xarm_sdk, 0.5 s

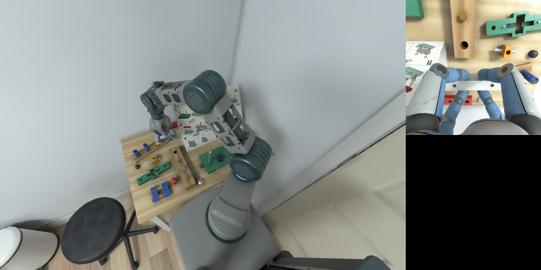R 551 73 134, 1 0 -100, 71 70 0, 31, tips 0 -25 156, 25 0 156, 0 25 156, -25 0 156. Base. Head -28 52. Camera 6 128 795, 54 -29 -79, -47 -88 0
arm.set_servo_cartesian([550.9, 73.0, 133.8, 179.7, 0.4, 134.8])
arm.set_gripper_position(165)
arm.move_thumb(0.0, -24.9, 155.8)
arm.move_index(24.8, 0.0, 156.2)
arm.move_middle(0.0, 25.2, 156.2)
arm.move_ring(-25.3, 0.0, 156.1)
base.move(0.0, 0.0, 0.0)
head.move(-28.0, 51.9)

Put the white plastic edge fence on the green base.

arm.set_servo_cartesian([469.0, -28.8, 142.6, 180.4, 0.5, 133.8])
arm.set_gripper_position(88)
arm.move_thumb(0.0, -15.0, 151.3)
arm.move_index(7.7, 0.0, 147.8)
arm.move_middle(0.0, 5.7, 147.0)
arm.move_ring(-8.1, 0.0, 147.8)
head.move(-27.8, 51.9)
